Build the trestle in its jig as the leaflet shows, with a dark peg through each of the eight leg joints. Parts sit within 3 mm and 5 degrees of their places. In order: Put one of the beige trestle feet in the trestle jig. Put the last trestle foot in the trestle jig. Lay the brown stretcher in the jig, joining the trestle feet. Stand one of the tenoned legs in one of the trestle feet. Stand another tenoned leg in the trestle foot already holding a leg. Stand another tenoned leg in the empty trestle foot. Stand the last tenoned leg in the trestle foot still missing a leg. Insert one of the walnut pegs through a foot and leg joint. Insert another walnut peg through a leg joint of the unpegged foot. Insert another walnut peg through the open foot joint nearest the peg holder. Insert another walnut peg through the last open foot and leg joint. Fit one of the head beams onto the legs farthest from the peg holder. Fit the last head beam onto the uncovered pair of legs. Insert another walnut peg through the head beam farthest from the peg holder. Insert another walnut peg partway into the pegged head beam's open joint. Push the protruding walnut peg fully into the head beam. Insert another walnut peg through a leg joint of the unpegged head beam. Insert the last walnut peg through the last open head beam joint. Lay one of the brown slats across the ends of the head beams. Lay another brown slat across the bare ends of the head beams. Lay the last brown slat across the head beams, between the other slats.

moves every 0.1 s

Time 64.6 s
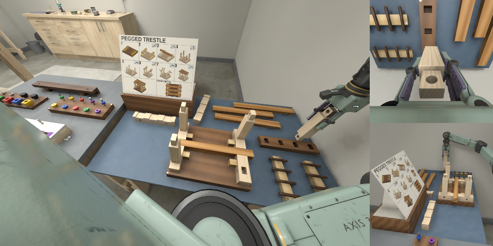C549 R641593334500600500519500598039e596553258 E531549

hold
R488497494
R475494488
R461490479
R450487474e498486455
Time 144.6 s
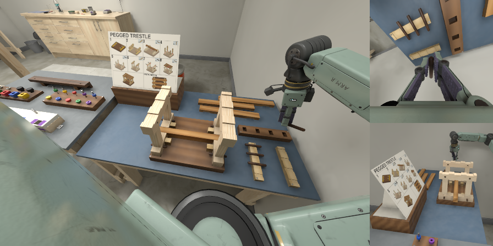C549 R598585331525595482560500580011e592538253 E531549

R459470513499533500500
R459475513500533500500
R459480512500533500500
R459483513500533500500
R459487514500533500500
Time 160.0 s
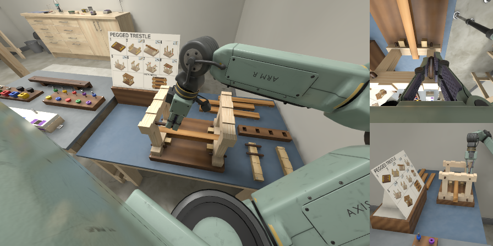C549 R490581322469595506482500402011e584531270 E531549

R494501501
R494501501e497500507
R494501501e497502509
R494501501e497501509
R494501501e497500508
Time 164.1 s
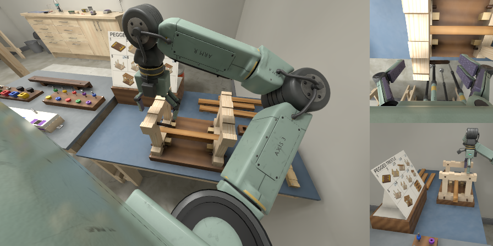C549 R477574329496600501598504483113e563541308 E531549

hold
R500502500
R500509500
R500517500
R500523500
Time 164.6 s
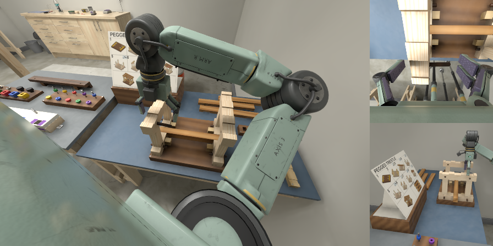C549 R477579329496600501598504482113e564543308 E531549

R500524500
R500521499
R500514500500500500488e502509502
R500505500e500505502
R500498500500500500485e499501501
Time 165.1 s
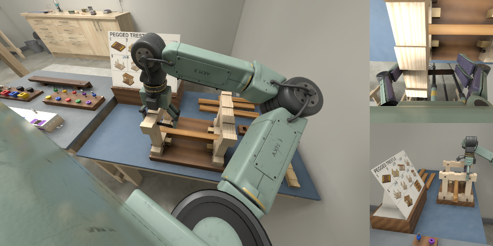C549 R477586329496600501598505482104e565547309 E531549

R499495500500500499500
R498496500500500498493
R497497501499500497500
R497497501499500497493
hold
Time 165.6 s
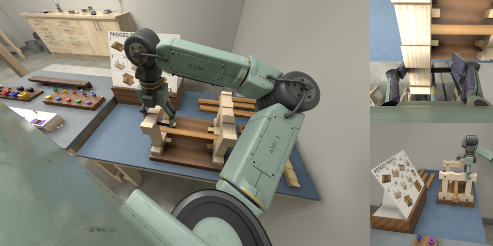C549 R476584329499600500598501483088e562544310 E531549

R498498500500500499493
R498499500
R497499501500500499494
R497499501
R497498500500500500494
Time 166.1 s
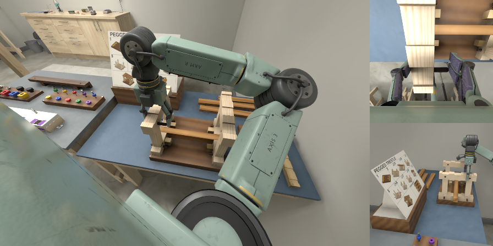C549 R475583329501600500598499482079e561543311 E531549

R498498500
R498499500500500500494
R497499501
R497499501500500500494
R498499501
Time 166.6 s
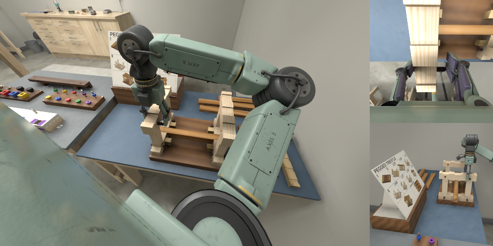C549 R473583330500600500598500482066e559542312 E531549

R498499500500500500494
R497499500
hold
R499500500
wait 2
R499500500500500500512
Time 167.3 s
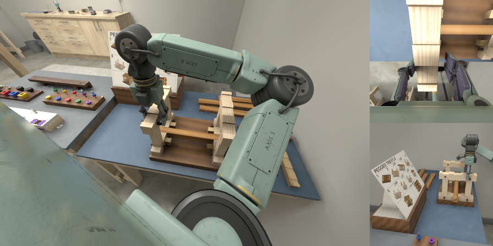C549 R472582330500600500598500482061e558542312 E531549

hold
R500500500
hold
hold
hold
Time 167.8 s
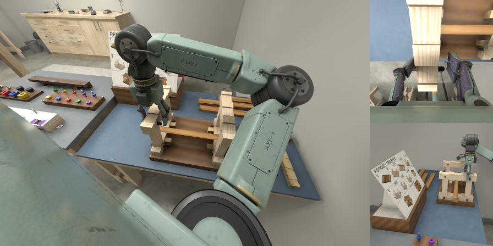C549 R472582330500600500598500482074e558542312 E531549

R500494500
R500484500
R500474500
R501469500500501500500
R512468499499505500500
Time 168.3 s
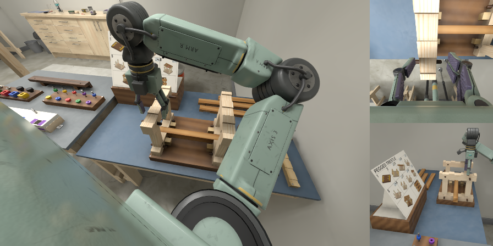C549 R473571330500600500598500481074e557537311 E531549

R529470497498511501500e519493482
R547476495497517501460e533500473
R561485494496522501500e544506463
R568493493495525502500e548510455
R569498493495526502500e546507446
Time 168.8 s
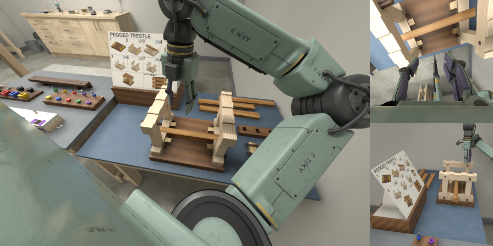C549 R500562327495600494586501449054e574538295 E531549

R571502492495526502500e542502436
R571504492496526503500e536504435
R569506493496525503500e527501434
R570508493496526503500e521504437
R570510493497526503500e516507441
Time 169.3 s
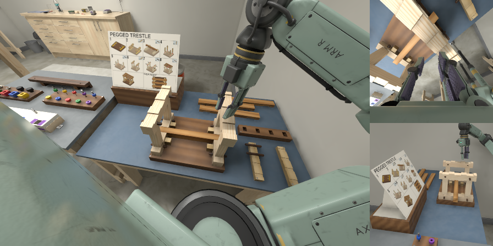C549 R536565323486599491553500415034e591540262 E531549

R567513493498525504500e510504445
R567518494498525504500e507506450
R565522494498524504500e506514460
R563528494499523504500e503511463
R558534495499522503500e500507465
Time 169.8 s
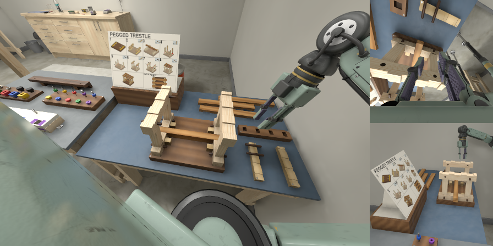C549 R570576319474597497513500401034e595545238 E531549

R553541495499520502500
R548550496500518503500
R541558497501515502500
R532563497501512501500
R520560498500507501500
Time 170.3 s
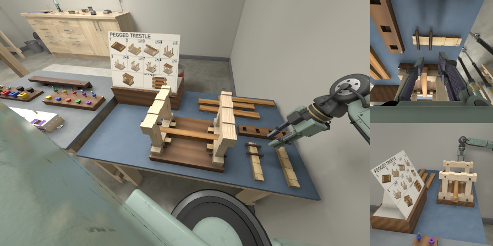C549 R592604317470595504485500401034e597557227 E531549

R512557500500504500500
R506545501500502499500
R502532500
R500518500
hold
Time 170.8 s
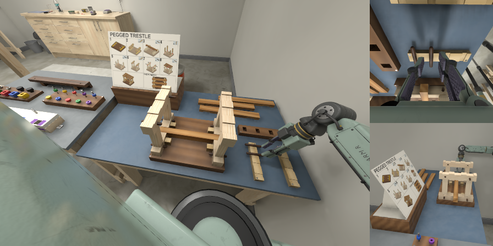C549 R594622317470595505482500402033e598567225 E531549

R500501500
hold
hold
hold
R500513500500500500490
R500525500
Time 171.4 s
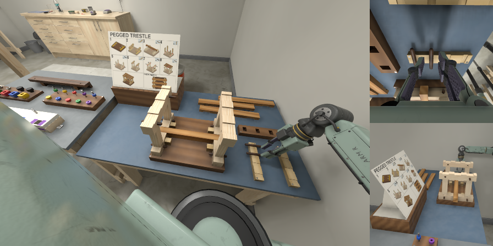C549 R594625317470595505482500402030e598568225 E531549

R500527500
R500519501501500500474
R500510500e500509499
Re500507499
hold
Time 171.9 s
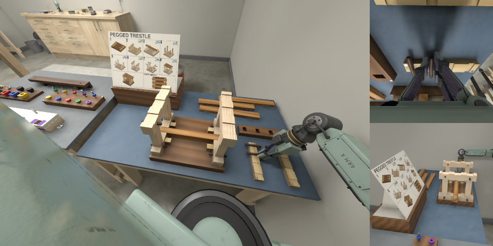C549 R594632317470595506482500402011e598574224 E531549

hold
hold
R500497501
R498485502
R496470505
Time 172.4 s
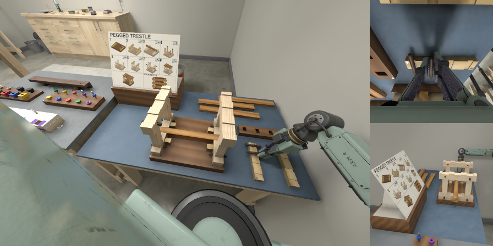C549 R593629318470595506482501402011e598573225 E531549

R490455515
R482446526
R476445534
R473447538
R472450540
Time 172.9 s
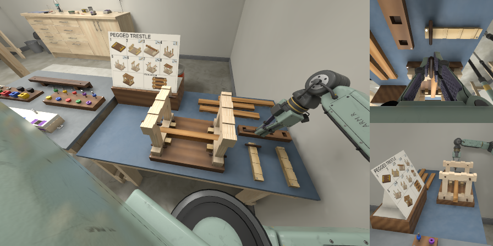C549 R583602333470595506483500402011e598558238 E531549

R472453541
R474458538
R478465532
R483475523
R489483516
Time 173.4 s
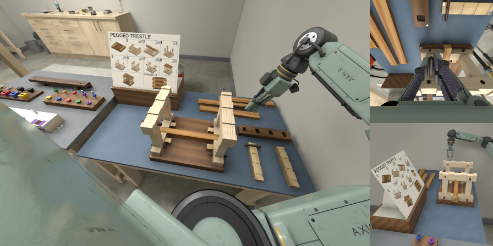C549 R571583349470595505483500402011e595547257 E531549

R495493508
hold
R500500500
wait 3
R501500499
R501501499
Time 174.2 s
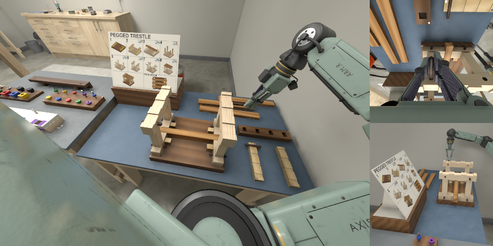C549 R571582351470595506482500402011e594546259 E531549

hold
hold
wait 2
R499500501
R498500501
R496500501
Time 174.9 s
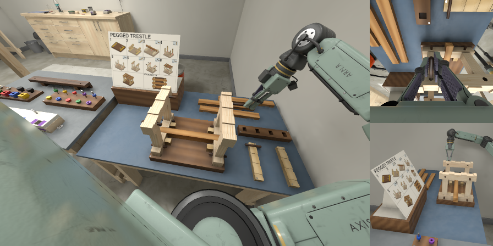C549 R570582351470595506482500402011e594546259 E531549

R495500501
R494500501
R494500501
R494500501
R494500501
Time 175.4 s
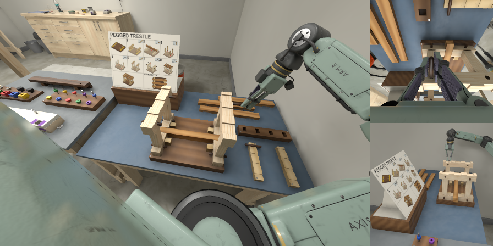C549 R567582351470595506483501402011e594545260 E531549

R494500501
R494500501
R494500501
R494500501e500503503
R494500501
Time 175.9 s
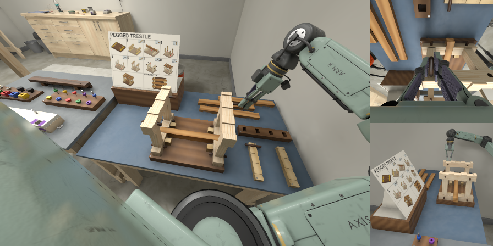C549 R564582352470595506482501402011e593545261 E531549

R494500501
R494500501
R494500501
R494500501
R494500501
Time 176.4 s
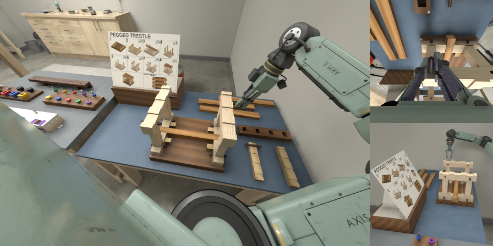C549 R561582352470595506483500402011e593545262 E531549

R494500501
R494500501
R494500501
hold
hold
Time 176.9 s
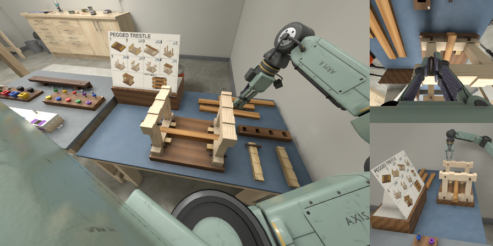C549 R558582353470595506483501402011e593544263 E531549

R500500500
hold
R500500500499500500510
R500500500499500500509
R501500500500500500500
R508500498
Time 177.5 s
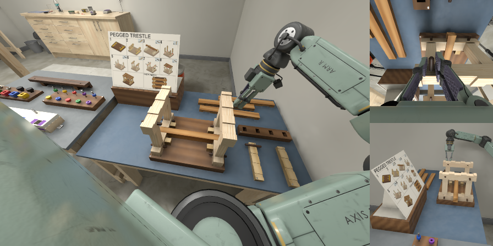C549 R559582353470595505482500402020e593544263 E531549

R517500496
R523500496
R525501496
R519502502
R510502509
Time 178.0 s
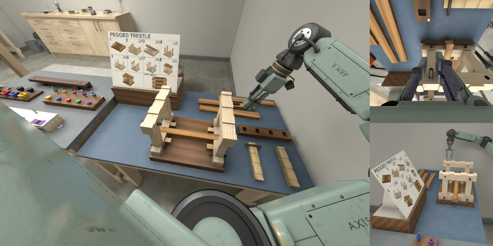C549 R569582352470595506482500402020e594546261 E531549

R500502512
R493502509
R489501506
R487499504
R489499502
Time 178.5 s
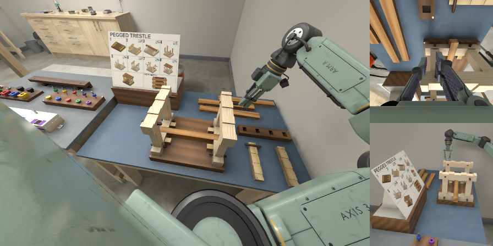C549 R566583356470595505482500402020e593545265 E531549

R491499501
R494500501
hold
hold
hold
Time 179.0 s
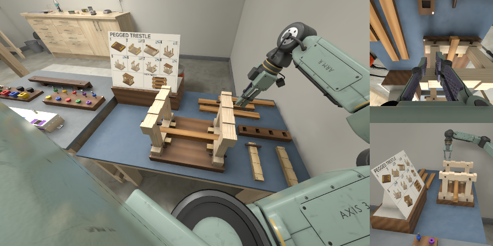C549 R563583356470595505483500402020e592545265 E531549

R501490500
R502483498
R509489492
R518505485500500500514
R528525478
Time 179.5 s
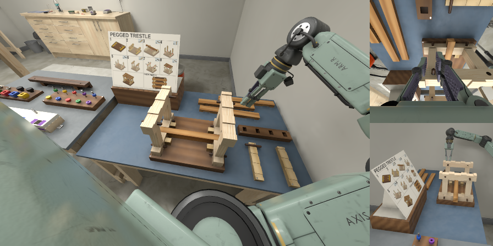C549 R568581352470595506482500402022e593544262 E531549

R534540474
R536548472e513530468
R536551472e511531469
R534551473e508529470
R532551474e506528473
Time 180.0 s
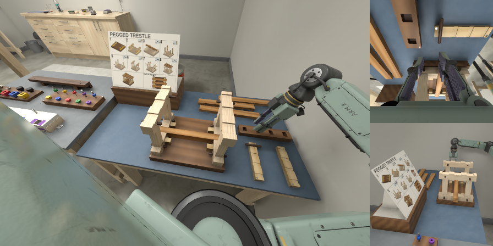C549 R586606338469595506482500402034e598558246 E531549

R529546476
R524539480
R518528485
R512518491
R506509496
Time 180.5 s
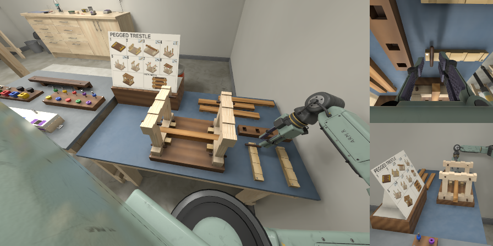C549 R596622330469595506482500402034e600568237 E531549

R502503499
R500500500
hold
R500502500500500500490
R500512500
R499523500
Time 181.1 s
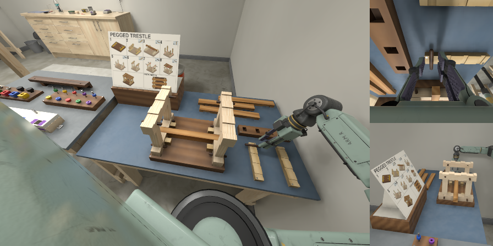C549 R597626330470595506482500402027e600569237 E531549

R499525500
R500519500500500500476
R500510500
hold
hold
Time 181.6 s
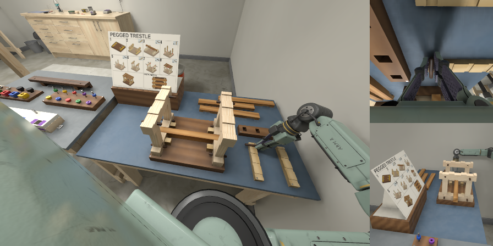C549 R596633330469595506482500402011e600573237 E531549

hold
hold
R500497500
R498485499
R495471496
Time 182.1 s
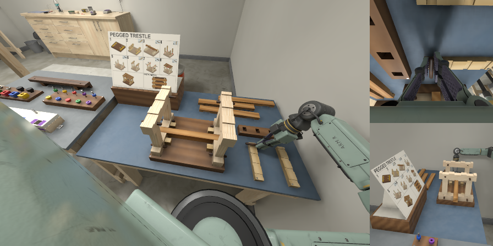C549 R596629329470595506482500402011e600572237 E531549

R485456490
R475446484
R466444479e494473479
R463447477e493476479
R460449475e492477480
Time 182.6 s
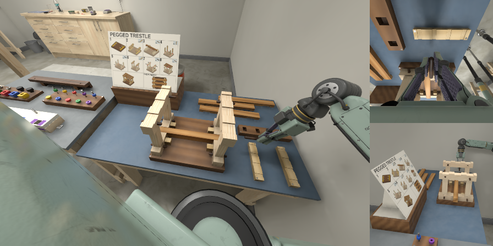C549 R581602320471595506482501402011e597559228 E531549

R459451474
R462457476
R467463479
R476474485
R484482490
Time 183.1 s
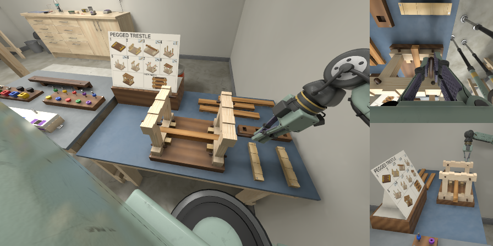C549 R565583310470595506482501402011e593548219 E531549

R492491495
hold
hold
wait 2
R499500501
R497500501
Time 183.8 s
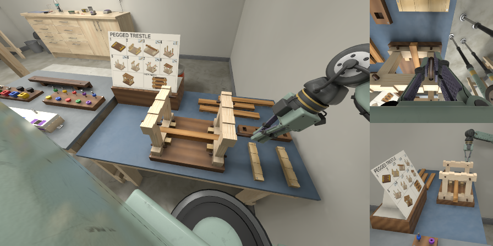C549 R563582309470595506482500402011e592547219 E531549

R495500501
R495500501
R494500501
R494500501
R494500501
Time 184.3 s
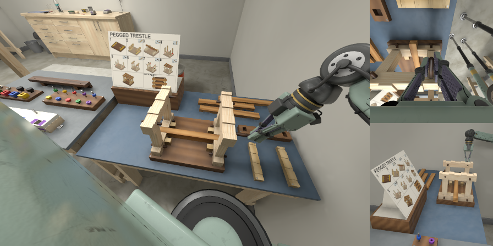C549 R560582309470595505482500402011e592546219 E531549

R494500501
R494500501
R494500501
R494500501
R494500501
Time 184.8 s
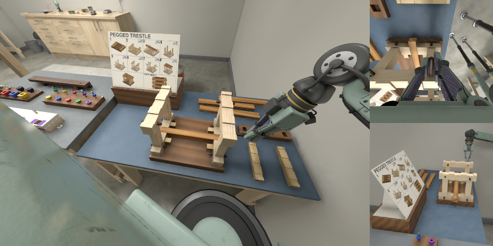C549 R557582310470595506482500402011e592545220 E531549

R494500501
R494500501
R494500501
R494500501
R494500501
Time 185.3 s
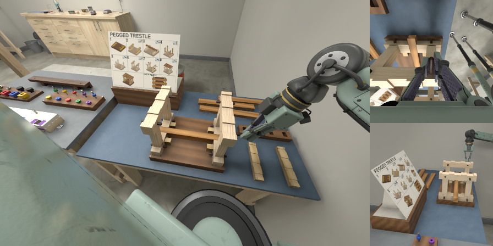C549 R554582310470595506482500402011e592544221 E531549

R494500501
R494500501
R494500501
R495500501
R497500501
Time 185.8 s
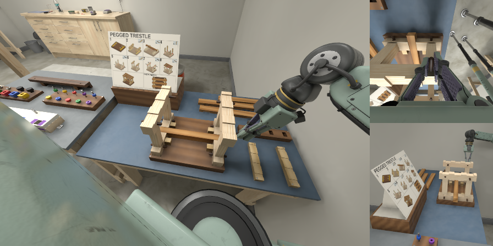C549 R551582311470595505482500402011e592543222 E531549

hold
hold
R500500500500500500510
R502500500500500500509
R510500498
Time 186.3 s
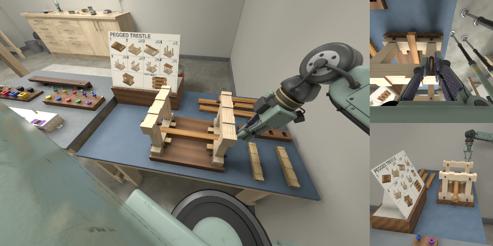C549 R552582311470595505483500402018e592543222 E531549

R519500497
R524500496e502510494
R523501497
R516502503
R507503510
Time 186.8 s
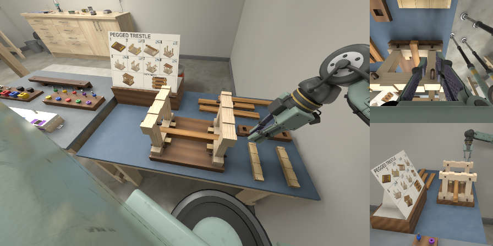C549 R561582311469595506482500402020e592547220 E531549

R498502511
R492501508
R489500505
R488500503
R489500502
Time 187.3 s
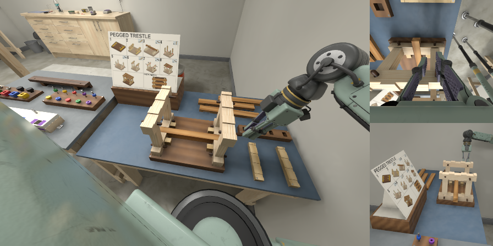C549 R557583314470595505483500402020e593545224 E531549

R491499501
R495499501
hold
hold
hold
R499500500
